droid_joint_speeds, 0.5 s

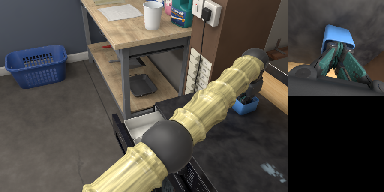R joints 114 29 20 28 -29 -69 25, 1027 -643 897, 29 -8 -95, 65 74 14, 0. Torso joints 409. Camera 149 -551 1544, 73 29 -63, 38 -93 1

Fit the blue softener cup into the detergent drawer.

[-0.01, 0.00, 0.00, 0.00, 0.00, 0.01, 0.00, 0.80, 0.000]
